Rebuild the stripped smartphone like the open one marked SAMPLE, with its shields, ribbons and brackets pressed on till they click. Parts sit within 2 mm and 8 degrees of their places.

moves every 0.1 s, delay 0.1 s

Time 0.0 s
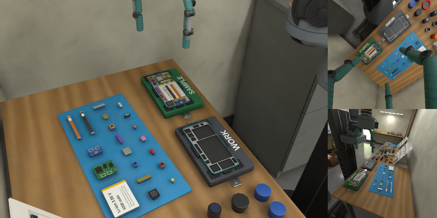C542 R504594417499600501541501409128e557496402

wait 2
R501500499 B500499500
R501500497 B500497500
R501500496 B500496500
R502500496 B500495500
R503500495 B500494500
R503500493 B500493500
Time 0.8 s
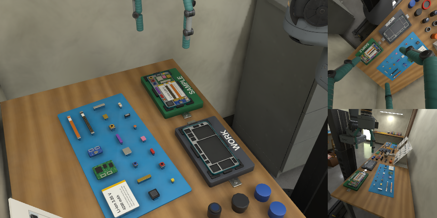C542 R504594417499600501541501409128e557496403

R503500492 B500492500
R503500491 B500490501
R504500491 B500489501
R504500490 B500489500
R505500489 B500488500
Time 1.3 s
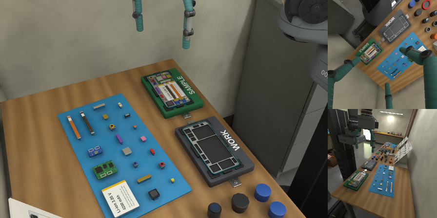C542 R504594417499600501542501409128e557495405

R505500488 B500487500
R505500488 B500486500
R506500487 B500485500
R506500486 B500485501
R506500486 B500485501
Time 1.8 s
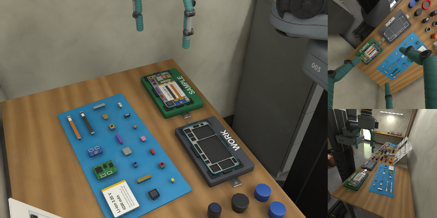C542 R504594416499600501542501409128e558494408

R506500486 B500484500
R507500485 B500483500
R506500486 B500483501
R506500485 B500483501
R507500484 B500483500
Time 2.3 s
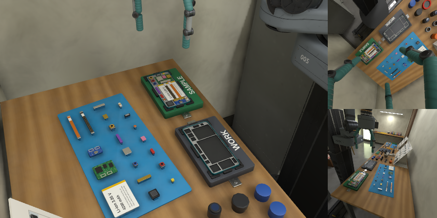C542 R504594417499600501542501409128e558494413

R507500484 B500483500
R507500485 B500483500
R506500485 B500483501
R506500486 B500483501
R506500486 B500484500
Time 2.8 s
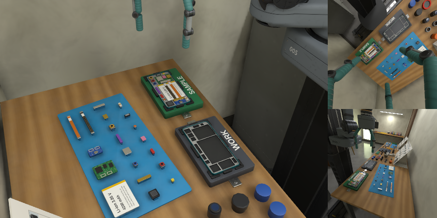C542 R504594416499600501542501409128e557494417

R506500486 B500485500
R506500486 B500485500
R506500487 B500485501
R505500488 B500486501
R505500489 B500487500
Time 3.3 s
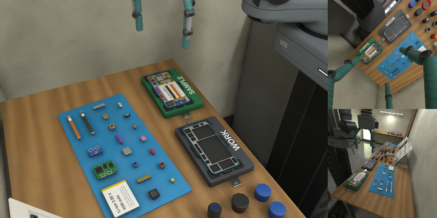C542 R504594416499600501542501409128e557494421

R505500488 B500488500
R505500490 B500489500
R505500491 B499489500
R504500492 B499490500
R503500493 B501491500
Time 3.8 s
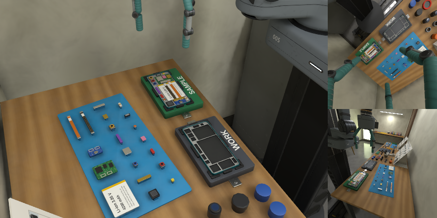C542 R504594417499600500542501409128e557494426

R502500493 B501493500
R501501493 B499494501
R503500495 B499495501
R503499497 B500496500
R501500498
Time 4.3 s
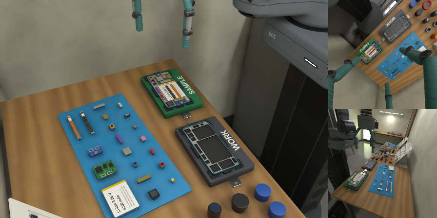C542 R504594417499600500542501409128e556494428

B500499500
R501500499
hold
hold
hold
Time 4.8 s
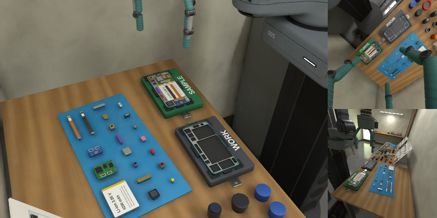C542 R504594417499600500542501409128e556494428

hold
hold
R492501495500499500500
R483501489
R471502482500498500500
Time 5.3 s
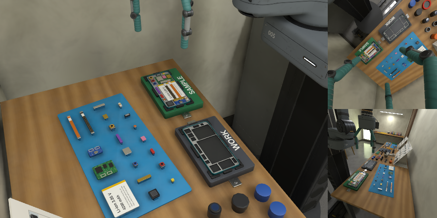C542 R501594414499600500543500410128e552494426

R463503477500496500500
R458503474500496500500
R457503474500496500500
R467502480499497501500
R480501487499498501500
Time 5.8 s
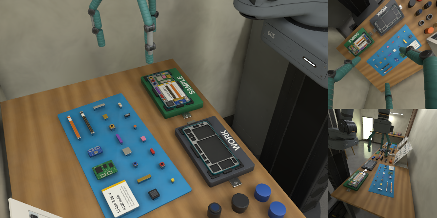C542 R481596402501600501549500413128e532497418

R491499494
hold
R499500500
hold
hold
R500503500e501503501
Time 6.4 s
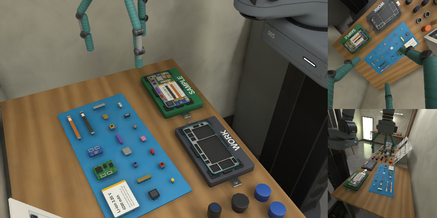C542 R479595400500600500550500413128e530498417

R500509500e501509500
R500516500e501515500
R500521500e500519500
R500525500e499521500
R500525500e499521500
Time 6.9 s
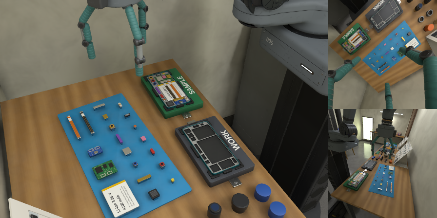C542 R479603400500600500550500413128e529506417

R500522500e500521500
R500520500e501521500
R500520500e501521500
R500521500e500521500
R500521500e500521500
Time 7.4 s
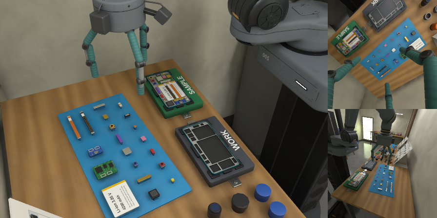C542 R479614400500600500550500413128e529515417

R500522500e500521500
R500521500e500521500
R500521500e500521500
R500520500e501520500
R500519500e501520500
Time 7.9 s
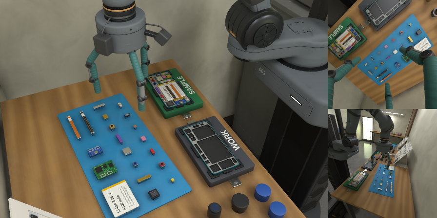C542 R479627400500600500550500413128e529529416

R500519500e501520501
R500517500e501520501
R500512500e503517501
hold
hold
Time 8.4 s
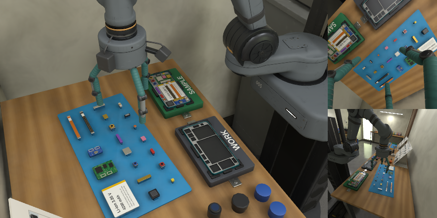C542 R479636400500600500549500413128e530538417

hold
hold
hold
R500501501500500500460
R500502502500500500460
R499504503501500500460
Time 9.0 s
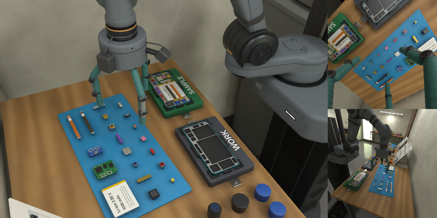C542 R479635400500600500550500413128e530538417

R499506504501500501500
R499507505502500501500
R499508506502500501500
R498509507502500501500
R498510508502500502460
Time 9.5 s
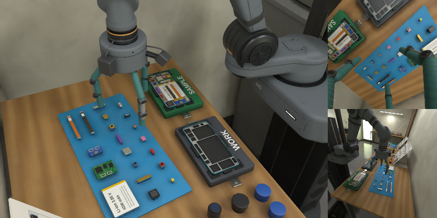C542 R478639403499600503550503413121e529538417

R499511509502500502460
R499511509502500501460
R498511509503500501460
R497512509503500502460
R498512509503499502460
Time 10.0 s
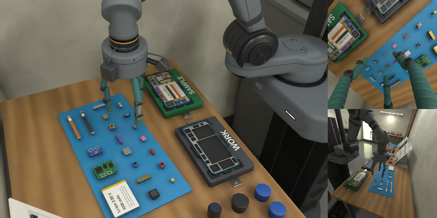C542 R477645407496600507550508414077e527539416

R499512509503499502460
R499512508502500501465
R499511506502500501500
R499509506
R499508504501500501500
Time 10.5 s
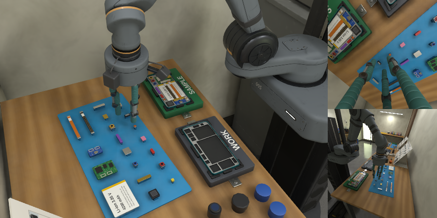C542 R476651412493599511550513414032e524540416

R499507503
R500506501
R500506500
R500506500
hold
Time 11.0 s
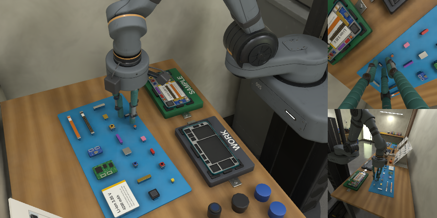C542 R476655413493599512550514414028e522541415

R500501500
hold
hold
hold
R500500500500500500489
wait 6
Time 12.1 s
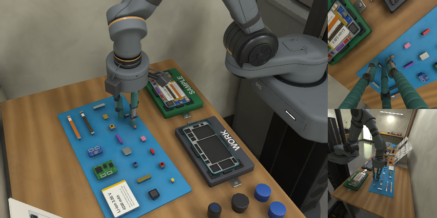C542 R476656413493599512550514414026e522541415

hold
hold
hold
R500498500
R500494500
R503490499
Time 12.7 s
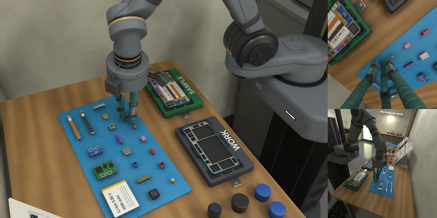C542 R476655413493599512550514414020e523541416

R510486497500501500500
R520484493
R531485490500502500500
R540490487500503500500
R547495486501503499500
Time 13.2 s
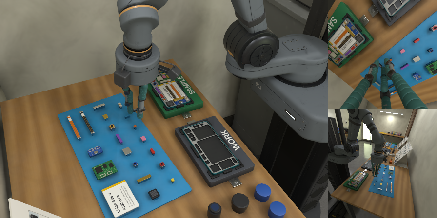C542 R486648410492599512547514413020e537536415

R552498484501503499500
R555500483500503499500
R545501486500503499500e528498505
R526502492e507500515
R513503497e492500520
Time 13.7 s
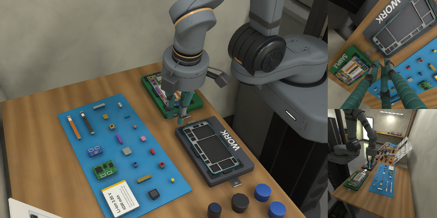C542 R512647402492599513543515411020e553534418

R510503499e489500518
R510502498499501499500e492500512
R510502497e496500508
R509502497e497500505
R509502497500501499500e497501505
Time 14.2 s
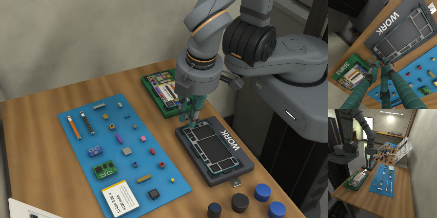C542 R517648401493599512542514410020e550534424

R510503497e497501504
R510505497e496501502
R509506497e495500500
R505504499e496500500
hold
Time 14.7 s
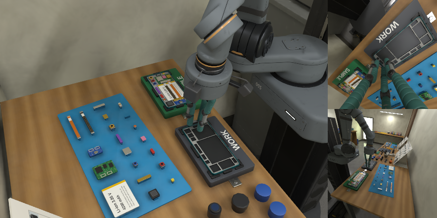C542 R522650399494599513542514410020e548534424

hold
R500502498499501500500
R500503497
R501504498499500500500
R500504499
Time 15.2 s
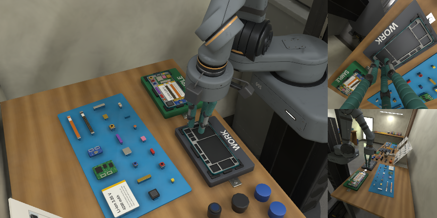C542 R522651398494599512541513410020e547534423

hold
hold
hold
R500500500500500500504
hold
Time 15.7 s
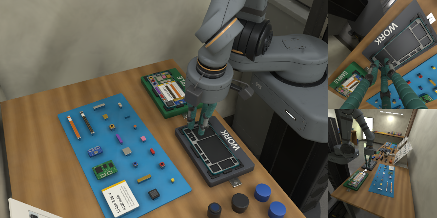C542 R522652398494599511541513410021e547534423

hold
hold
R500498500e499501504
R501495500e500501508
R497492502500503500500e500500510
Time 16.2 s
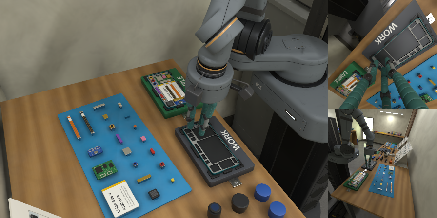C542 R523651398494599511541513410024e547534425

R491492504499507500500e499500511
R482494508498513501503e495501512
R472497514497521502500e490503512
R462499519496529502500
R454500522496535502500
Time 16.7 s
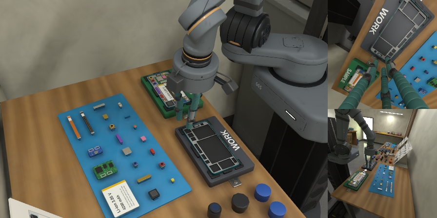C542 R510648404495600509510509401027e543535430

R449500524496538502500
R445500526496541502500
R444500528496542502500
R444501528496542501500
R448502525497539501500
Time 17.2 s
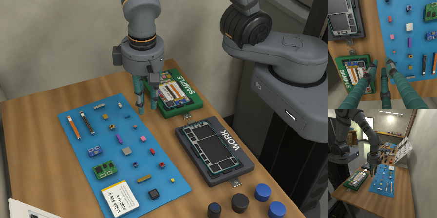C542 R481649418500600503440502420027e526540434

R456505521498534501500
R468509515498524501500
R481513508499514501500
R491513504500507501500
R497510500
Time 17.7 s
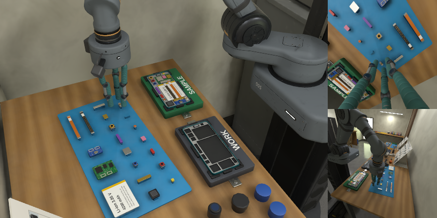C542 R466654425501600499413500450027e513547437

R500505499
hold
R500500500
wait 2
R500500500500500500489
hold
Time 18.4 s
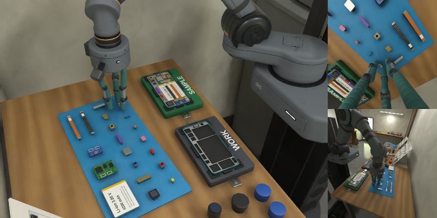C542 R466655425500600500413500450027e513547436

hold
hold
hold
hold
R500498500
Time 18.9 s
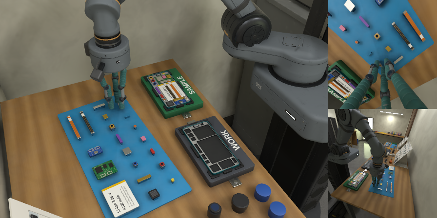C542 R466655425500600500413500450018e513547436

R500494500
R503490498
R507486494
R515485488
R524486482500501500500
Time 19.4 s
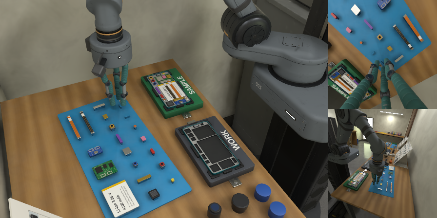C542 R469649422500600499413499450018e518544436

R533490476
R540495470500502500500
R545498466
R550499463500502499500e527491489
R554500460500502499500e527493489
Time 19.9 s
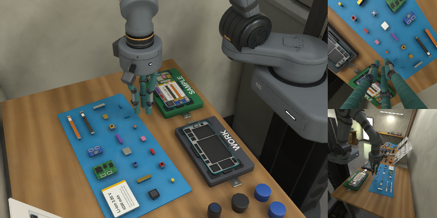C542 R492646406499600499412499453018e534537431

R556500459500502499500
R557500457500502498500
R557500456500502498500
R555501459500502499500
R551501461500502499500e511499484
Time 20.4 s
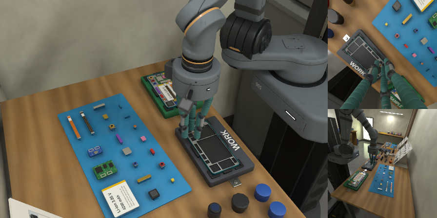C542 R523647384499600500410499456018e547534423

R543502467e505501484
R534505475499502498500e502502483
R524508481e501502485
R514509489e499503488
R505506495
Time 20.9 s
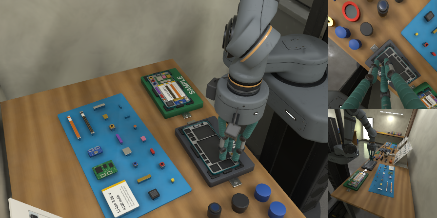C542 R540650372500600500409499459018e549535414

R501502498
hold
R500500500500500500500
hold
hold
hold
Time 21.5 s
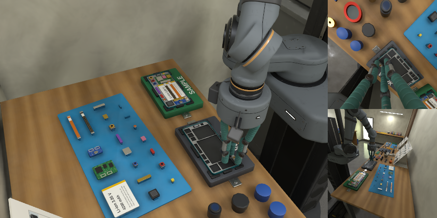C542 R540650371500600499409500459018e549535414

R501502500
R501503500499500500500
R501503500
R500503500
hold
hold
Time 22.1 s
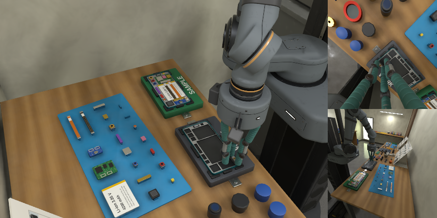C542 R541652372500600498409499459018e549535413

hold
R500500499500500500504
hold
hold
R500501501
R500499501
